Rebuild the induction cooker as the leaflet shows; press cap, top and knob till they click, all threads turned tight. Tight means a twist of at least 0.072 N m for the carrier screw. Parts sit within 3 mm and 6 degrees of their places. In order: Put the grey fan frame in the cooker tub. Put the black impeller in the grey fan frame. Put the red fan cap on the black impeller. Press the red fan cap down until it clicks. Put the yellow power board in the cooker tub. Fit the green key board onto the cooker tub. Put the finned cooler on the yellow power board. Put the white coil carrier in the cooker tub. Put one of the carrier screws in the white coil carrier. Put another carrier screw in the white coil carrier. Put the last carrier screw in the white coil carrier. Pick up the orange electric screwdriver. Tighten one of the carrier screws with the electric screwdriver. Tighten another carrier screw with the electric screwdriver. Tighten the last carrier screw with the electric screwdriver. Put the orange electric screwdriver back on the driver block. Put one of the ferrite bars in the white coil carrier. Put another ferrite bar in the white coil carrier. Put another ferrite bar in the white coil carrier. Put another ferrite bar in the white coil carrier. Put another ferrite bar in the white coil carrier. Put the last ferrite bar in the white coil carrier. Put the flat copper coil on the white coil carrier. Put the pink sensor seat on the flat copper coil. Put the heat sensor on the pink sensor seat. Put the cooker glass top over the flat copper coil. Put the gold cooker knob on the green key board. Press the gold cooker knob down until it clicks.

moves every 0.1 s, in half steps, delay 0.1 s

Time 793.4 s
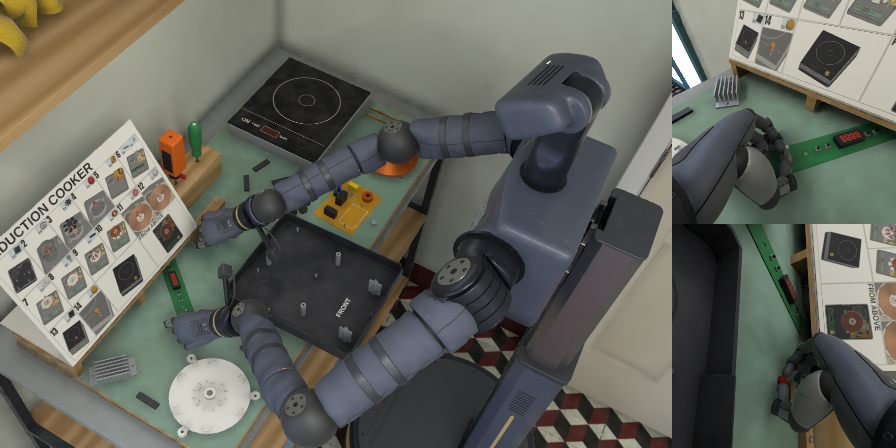C552 R460853511481588543408500460002t518533606i518558607m507544573r490540565l479539559e559783530 L449853457478580555592499538003t518467607i519443608m506455562r490457556l478458551e514784373

Ri500498500m500500497r500500497
Rm500500497r500500497l500500498 Lt501493497i501507495
Rm500500497r500501498l500501498
R500498500
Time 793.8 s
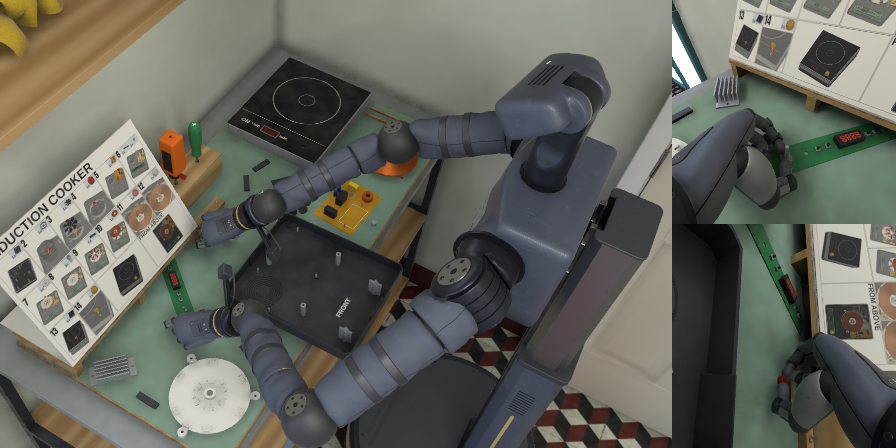C552 R460853511481588543408500460001t518534606i518558608m507544569r490540562l479539556e559783531 L449853457478580555592499538003t518467607i519443608m506455562r490457556l478458551e514784373

R503482494
R505462491
R507440495
R511430511500502500500t500502500i500497499
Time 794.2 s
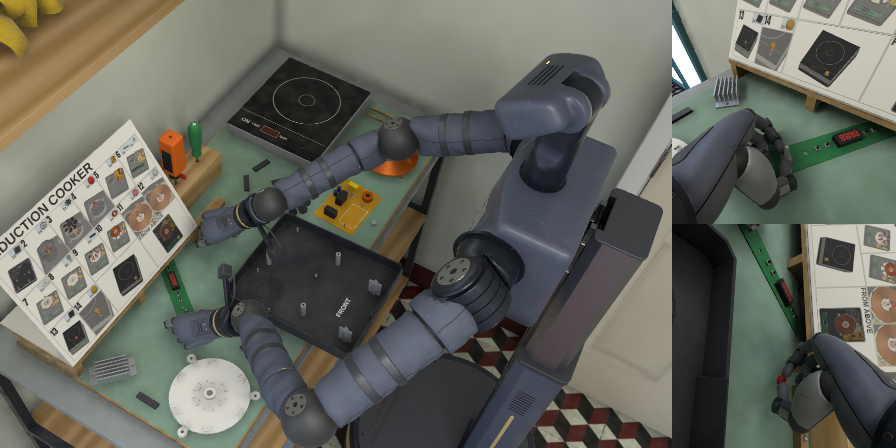C552 R460849509481588543409500460001t518534606i518557608m507544567r490541560l479540554e559781533 L449853457478580556592499538004t518467607i519443608m506455562r490457556l478458551e514784373

R527446543500506500500e518474571
R546474574500508500500t500503499i501496498r499501499e532484586
R556492591500512500500i501496498m500500499l500501499
R558498593498512500500r500501498
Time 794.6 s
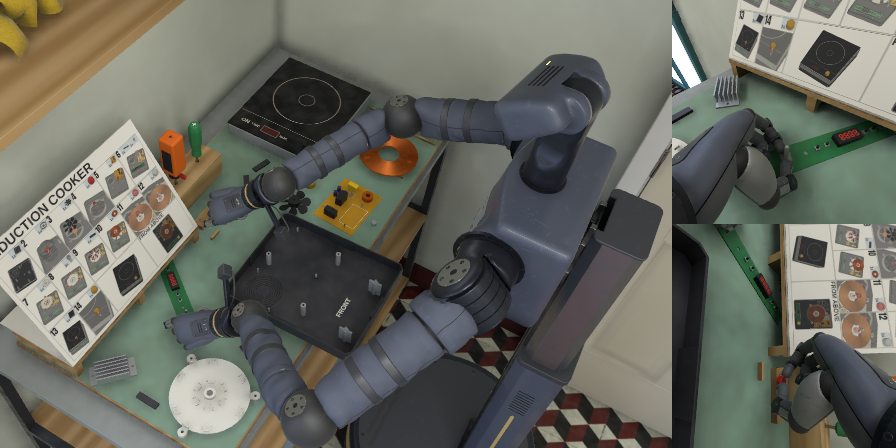C552 R466839517482588544407500463001t518534606i518557608m507544567r490541560l479540554e563777547 L449853457478580556592499538004t518467607i519443608m506455562r490457556l478458551e514784373

R558502593498512498500t501504498i501495498
R558504593500512498500t501505498m500501499l500500499e554494569
R554508587500512498500t501506498i501494497m500501498r500501498l500500499
R549516578500510500500m500501498l500500498
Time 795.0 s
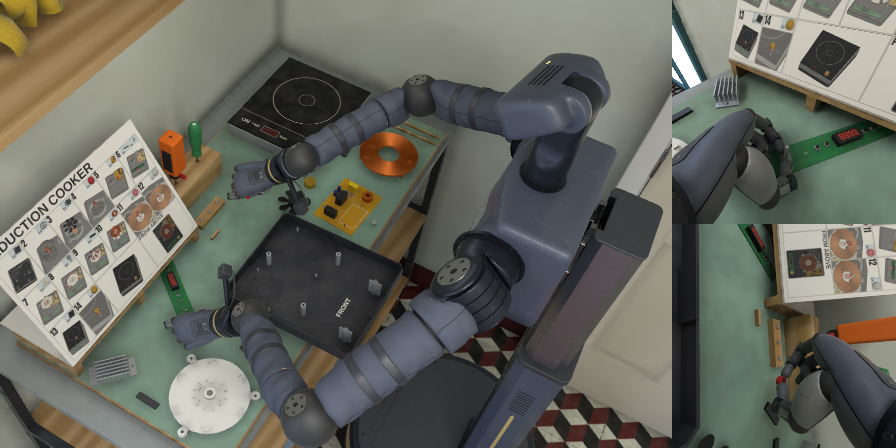C552 R478839538486588545404499471001t518534606i519556608m507544566r490542559l478541553e575776564 L449853457478580556592499538004t518467607i519443608m506455562r490457556l478458551e514784373

R536530557500508500500t500504499i500496498l500500499
R522542535t500503498i500497498m500500501r500500501l501500501
R510544517500502498500m500499502r500499502
R503540506m500499503l501499502
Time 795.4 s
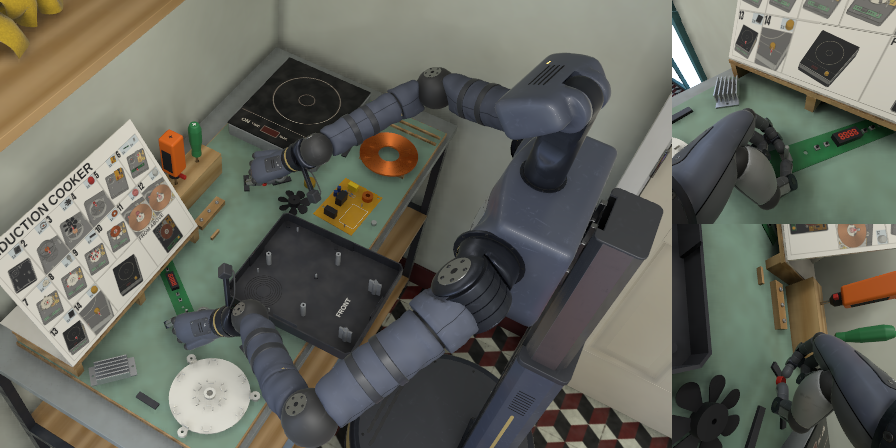C552 R486843550488588545403499476001t518534607i518556608m507545564r490543557l478541552e583779570 L449853457478580555592499538004t518467607i519443608m506455562r490457556l478458551e514784373

R500524500t500503499r500499502
hold
hold
hold
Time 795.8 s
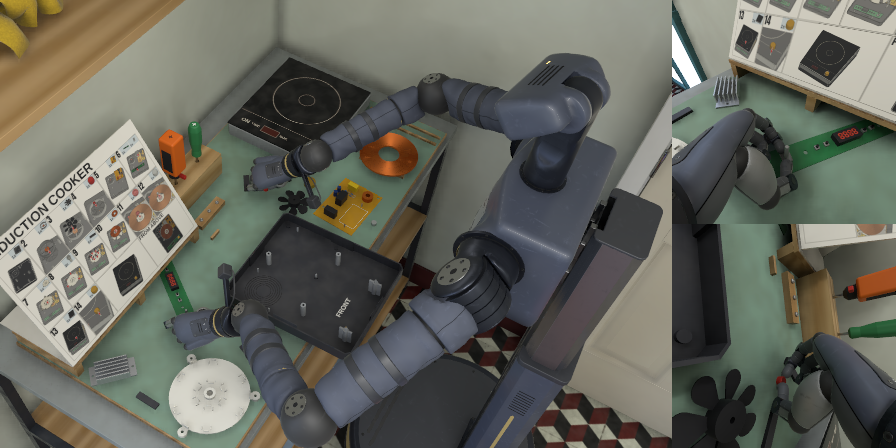C552 R486850551489588545403500477001t518534606i518557608m507544567r490541560l479540554e583781569 L449853457478580555592499538004t518467607i519443608m506455562r490457556l478458551e514784373

R500506500
R500514502
R500518502502502502500
R500514502
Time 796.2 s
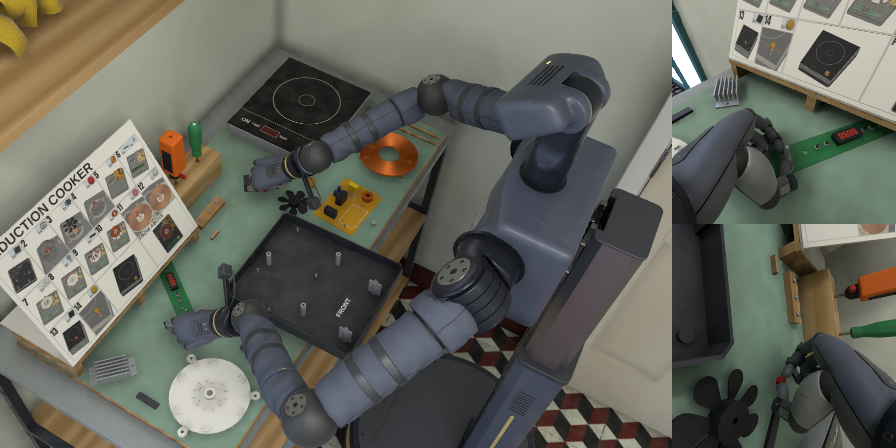C552 R486851551489588545403500477001t518534607i518557608m507544567r490541560l479540554e583782569 L449853457478580555592499538004t518467607i519443608m506455562r490457556l478458551e514784373

R500508500
hold
hold
Rt500501499i500498499 Lt500496498i500504498
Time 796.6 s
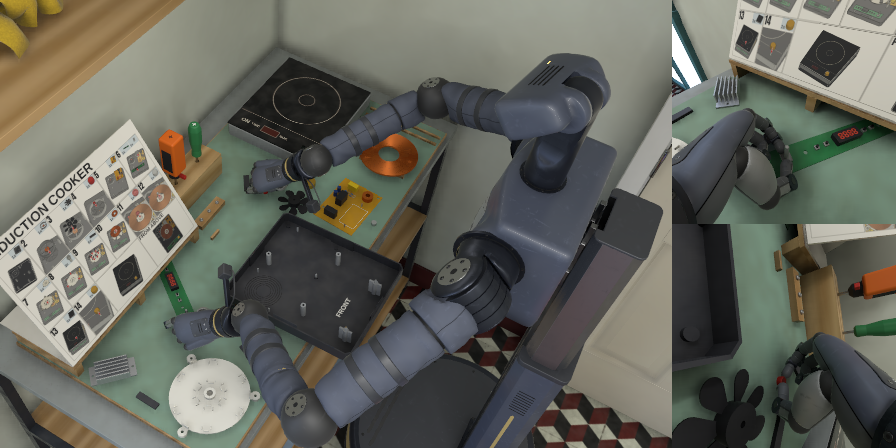C552 R486853551489588546402499478001t517534606i518557608m507544567r490541560l479540554e583783568 L449853457478580555592499538004t518467607i519443608m506455562r490457556l478458551e514784373

Rt501500500i500499500 Lt499500500i500501500
Rt500498500i500502500 Lt500502500i500498500
Rt500496501i500503500 Lt500504501i500497500
Rt500496500i500504499 Lt500504500i500496500
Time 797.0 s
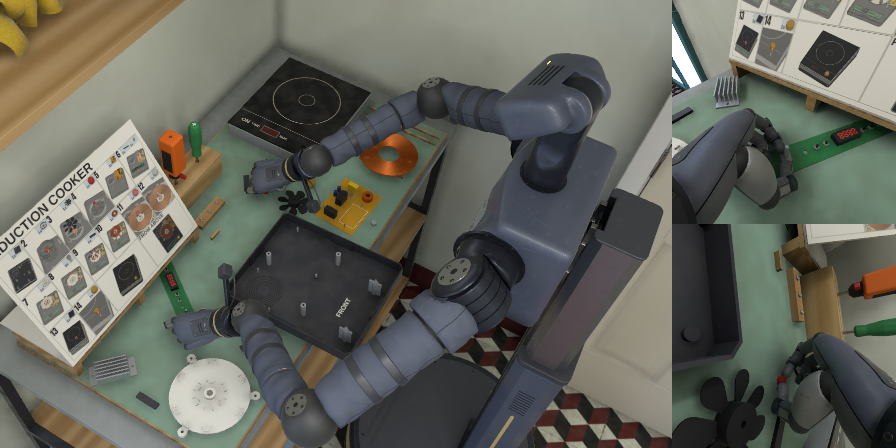C552 R486853551489588546403499478003t517533606i518558608m507544567r490541560l479540554e583784568 L449853457478580556592499538005t518469607i518442608m506455562r490457556l478458551e514784373

Rt500495501i499507500m500500502r500500502l500500501 Lt500503500i499494500m500501503r500501502l500501501
Rt500498500i499507500m500500504l500500503 Lt499500499m500501506r500502506l501503503
Ri499504500m500500505r499500503 Lm500500506r500501504l500501504
Rm499500504l500500503 Lm500500506r500503504l500501503
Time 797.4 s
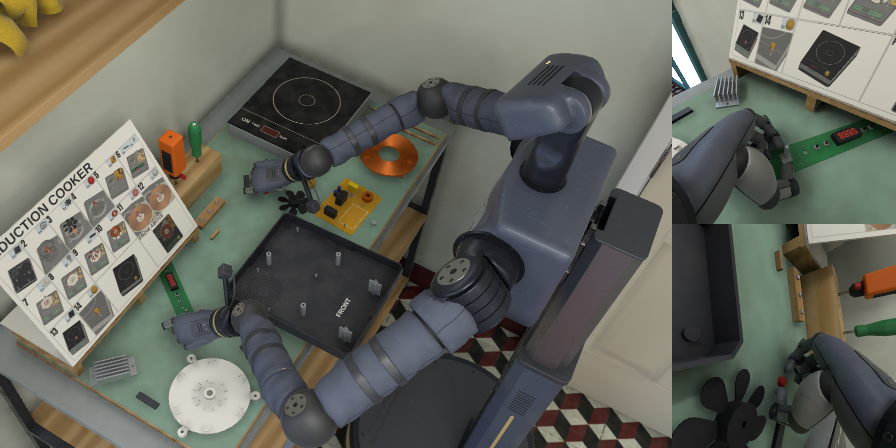C552 R486853551489588546403499478011t517528607i518565608m507544570r490541562l479540556e583784568 L449853457478580555592499538011t518472607i518436608m506456567r490458560l479460553e514784373

Rr500500502 Lm500501505r500502504l500499504
R502488502m500500502r500500502e497488506 L500500500496498500500m500500502r500501504
R504466502m500500501l500500501e500476514 L500500502490496497500m500500502r500499503l500500502
R511444507496504500500r500499501 L500500504485492492500m500500502l500500501
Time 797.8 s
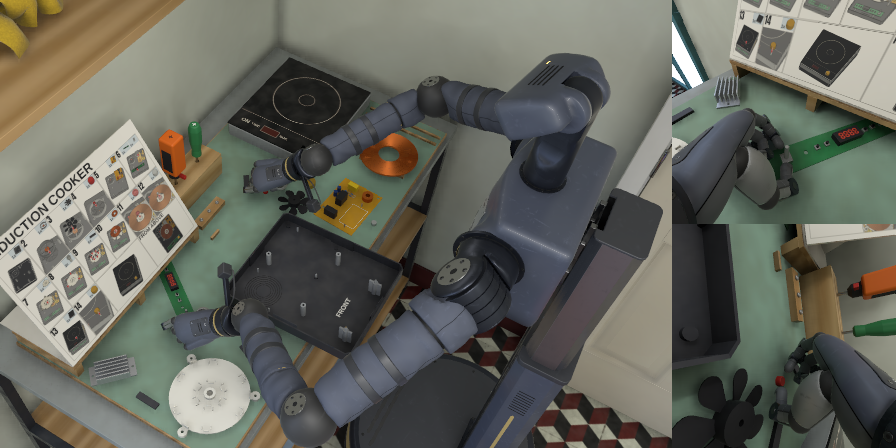C552 R486852551489588546403499478011t517528607i517566608m506544573r490541564l478540558e583783568 L449853457477581554592500539010t517471607i517435608m506456572r490460564l478459557e514784373

R526432515494510501500r500499501l500499501 L500498502479490490500r500500501l500501501
R549434528490518501500 L500498502479490490500
R570446540486526502500 L500498502483492492500m500500501
R583458546483530504500l501500500 L502500502489496495500t500495500i500505500l501501501
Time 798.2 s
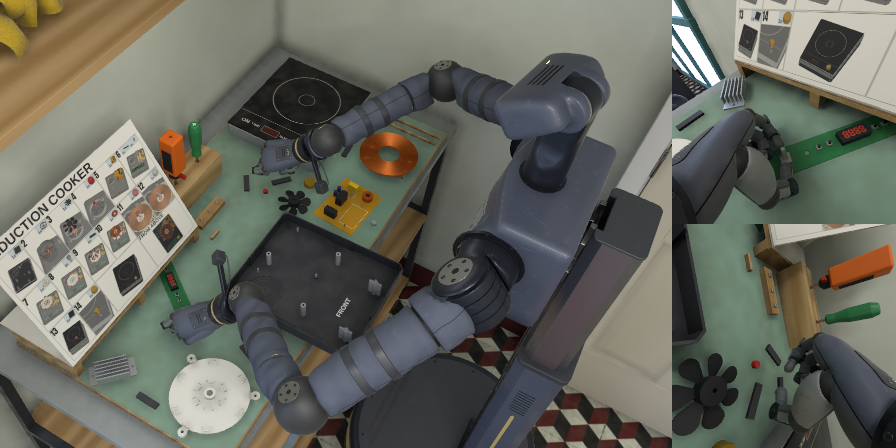C552 R494838556492590542401497487011t517528607i517566608m506544574r490540566l478539560e589777576 L449853457480589541589499546010t517471607i517435608m506456574r490460566l478460559e511784378

R587468548481530504500e581482546
R589470549482532502500e582478542 Li501505500
R589470549482532502500e584476536 Li501505500
R589472549482532502500 Li500503500
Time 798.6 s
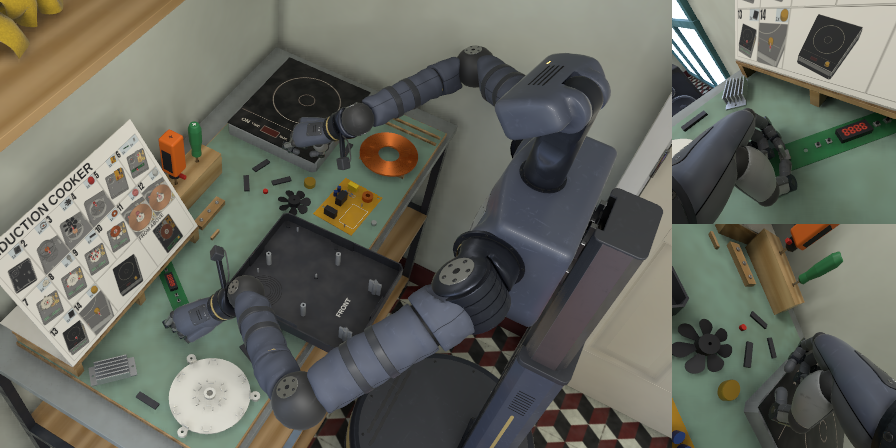C552 R513831566497595531401494510011t517528607i517566608m506544574r490540566l479539560e606773586 L449853457481591537589499546003t517467607i518440608m506457574r490460566l479461559e510784380

R591470551481532504500 Lt501498497i501505497m500500499r500500499l500500499
R591472551481532504500 Lt502491494i502510493m500500497r500500497l500500497
R591472551482532502500 Lt502487492i503513491l501500497
R589470549482532502500 Lm500500497r500500497l501499497
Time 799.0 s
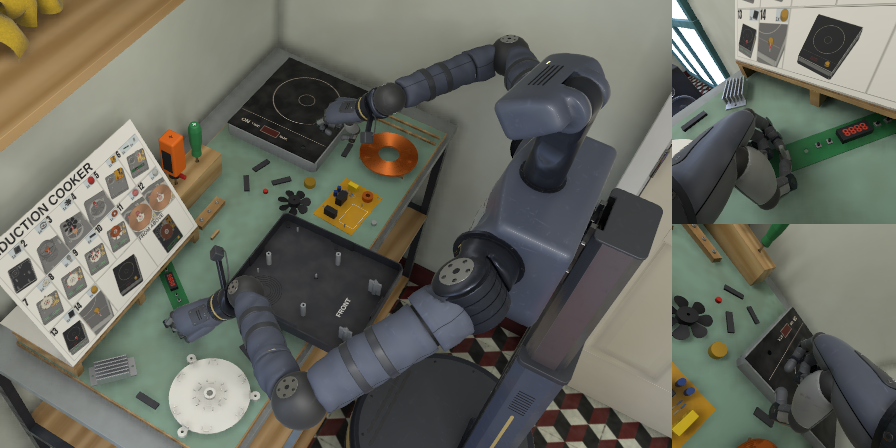C552 R529826575500598520405493531011t517528607i517566608m506544574r490540566l479539560e626768591 L449853457481591537589499546003t518467606i519442608m506456573r490460565l479461558e510784380

R589470549482532502500 Lt501485492i503515491m500500497r500500497l501499498
R587474548482532502500 Lm500500497r500500497l501499498
R581480546484530502500 Lm500500497r500500497l500500498
R563494533488522503500
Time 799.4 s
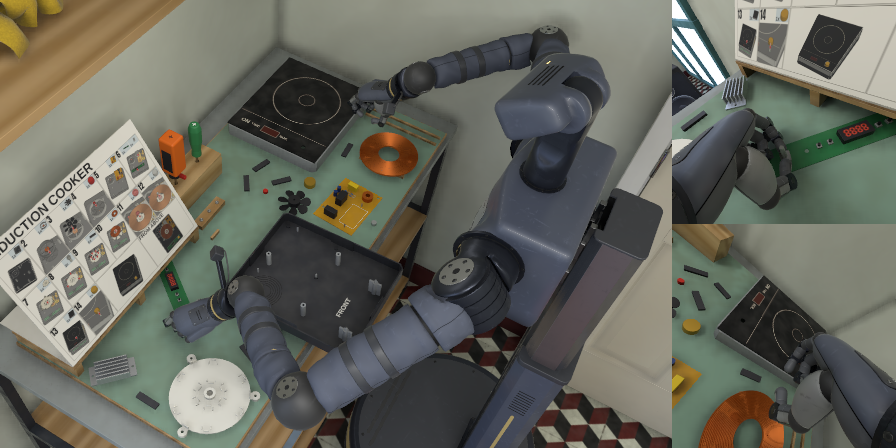C552 R548820585501600506415497553011t517528607i517566608m506544574r490540566l479539560e646761591 L449853457481591537589499546002t518466606i519442608m506456569r490460561l479460555e510784380

R538516519494512501500 Li502515491m500500497r500499497l500500498
R515522508496504500500
R502514502 Lm500500497l500499498
R500504502500500500500 Lm500499498r500499499
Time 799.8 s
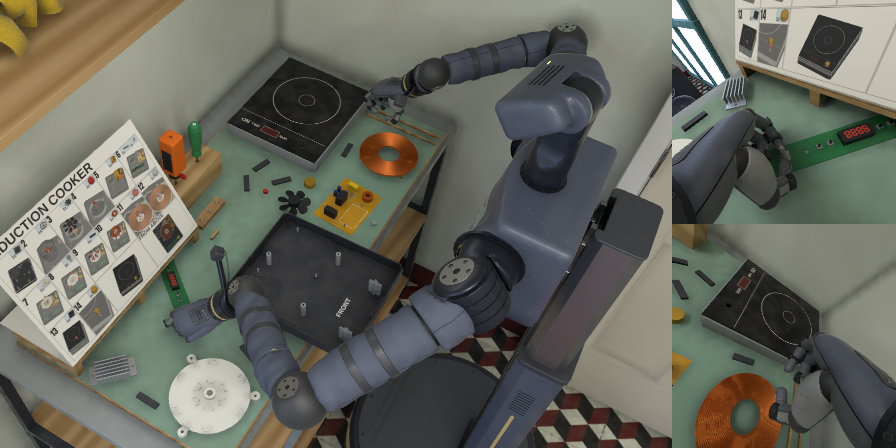C552 R558821589500600500422500562011t517528607i517566608m506544574r490540566l479539560e655757590 L449853457481591537589499546002t518466606i519442608m506456565r490459558l479460552e510784380

hold
hold
R483500490500496500500 Lm500499499r499499499l500499500
R464500480500492500500
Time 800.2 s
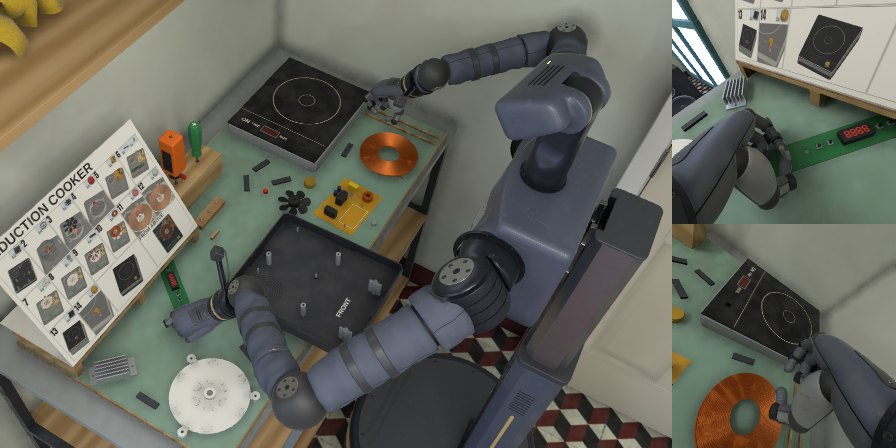C552 R557822589500600500421500562011t517528607i517566608m506544574r490540566l479539560e655757590 L449853457481591537589499546003t518466606i519442608m506455564r490459557l478459551e510784380

R445500467500486500500
R434500460500482500500e438518511
R429498455500480500500
R428498457502480500500
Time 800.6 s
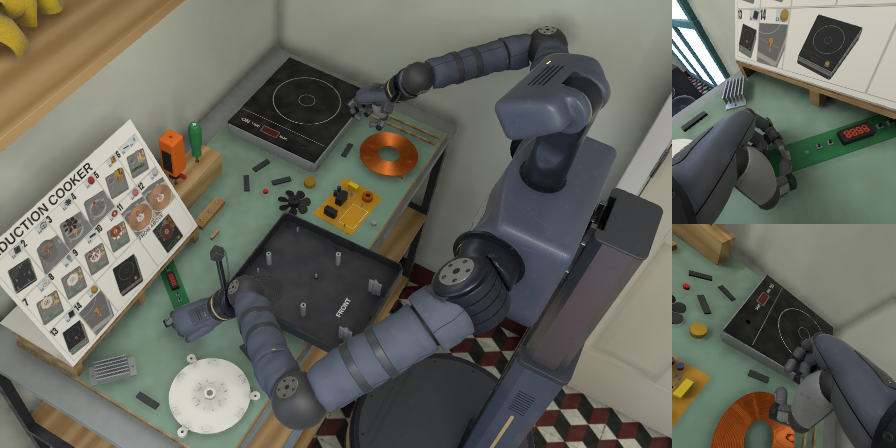C552 R545822582500600500415500553011t517528607i517566608m506544574r490540566l479539560e646761592 L449853457481591537589499546003t518466606i519442608m506455563r490458556l478458551e510784380

R430500458500480500500
R432498458500480500500
R445498467500484500500
R464500478500490502500
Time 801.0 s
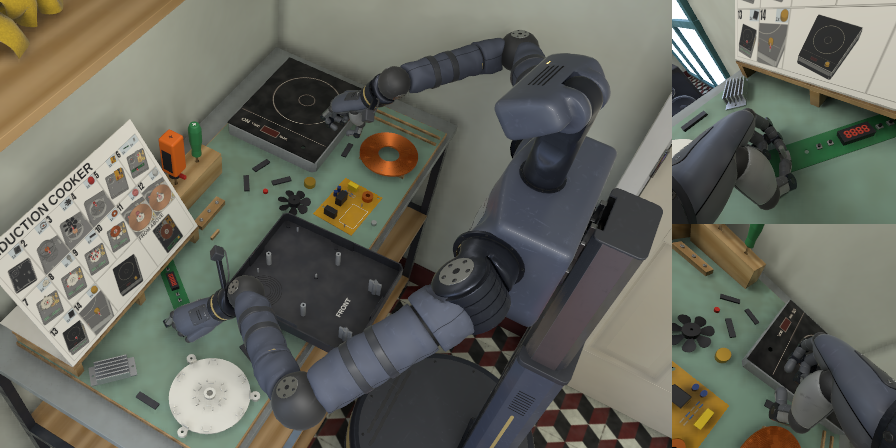C552 R531821573500600500408501540011t517528607i517566608m506544574r490540566l479539560e631765592 L449853457481591537589499546003t518466606i519442608m506455563r490458556l478458551e510784380

R483500490
R495500495
R500500500500500500500
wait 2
L502500500
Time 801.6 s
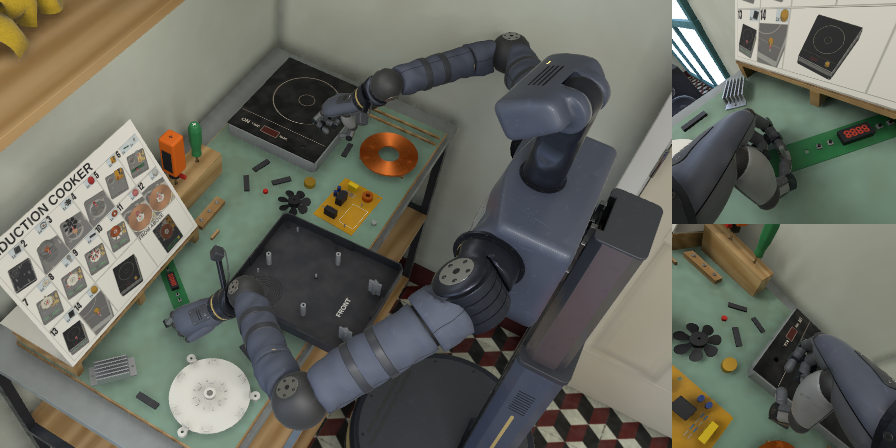C552 R527822571500600500407500537011t517528607i517566608m506544574r490540566l479539560e626767591 L449853457481591537589499546003t518466606i519442608m506455563r490458556l478458551e510784380

L504500498 B502500500
L511500495 B505500500
L515500492 B508500500
L517500490 B511500500
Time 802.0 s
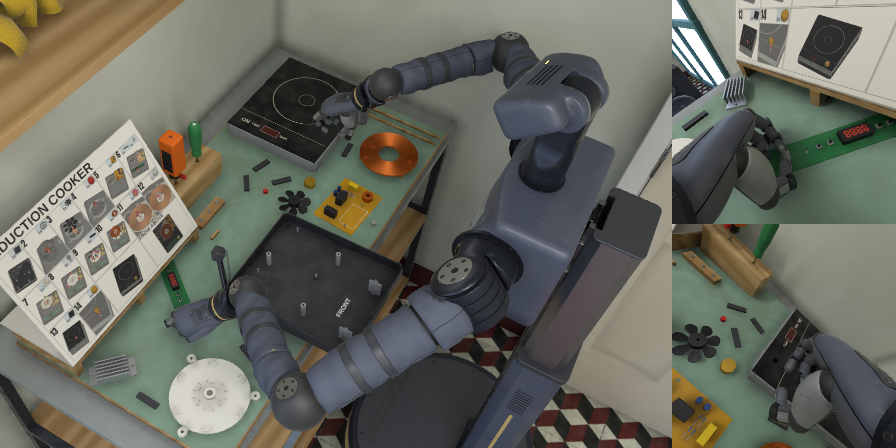C552 R526821572500600500407500537011t517528607i517566608m506544574r490540566l479539560e625767592 L449853457481591537589499546003t518466606i519442608m506455563r490458556l478458551e509784380

L520500488 B513500500
L522500486 B514500500
L522500486 B513500500
L520500488 B512500500
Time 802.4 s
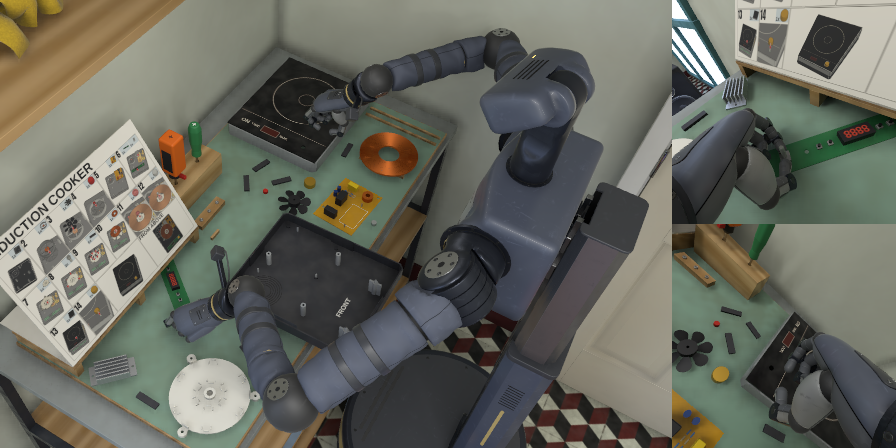C552 R521822574500600500407500537011t517528607i517566608m506544574r490540566l479539560e620767594 L449853457481591537589499546003t518466606i519442608m506455563r490458556l478458551e507783379

L517500492 B510500500
L513500493 B507500500
hold
hold
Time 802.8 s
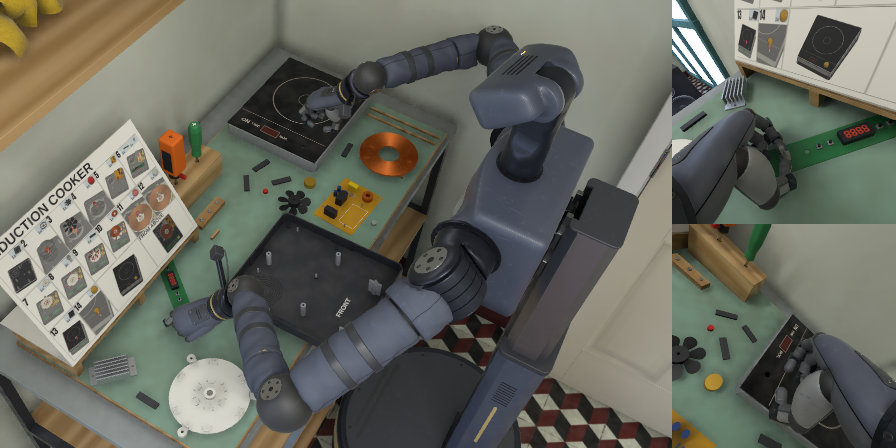C552 R518822576500600500407500537011t517528607i517566608m506544574r490540566l479539560e617767596 L449853457481591537589499546003t518466606i519442608m506455563r490458556l478458551e504783379

L502500498
hold
hold
L504500515500492500500
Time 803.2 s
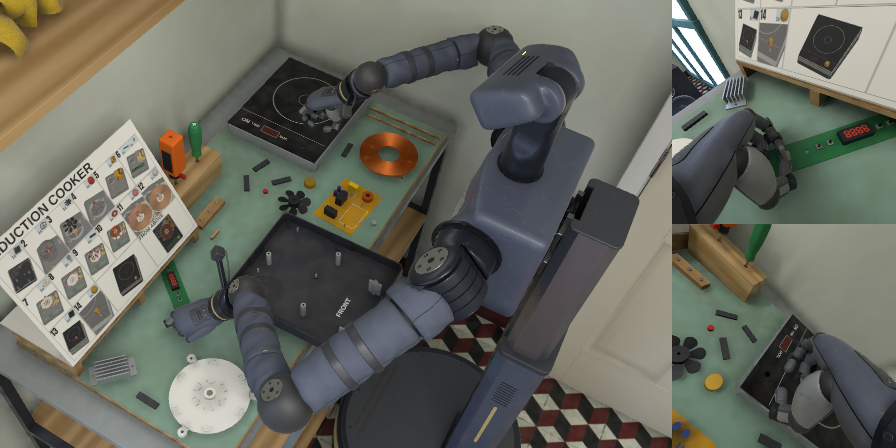C552 R518822576500600500407500537011t517528607i517566608m506544574r490540566l479539560e617767596 L449853457481591537589499546003t518466606i519442608m506455563r490458556l478458551e504783379

L508500531500484500500
L511502546500478502500
L510502552500476502500
L510502554500474500500
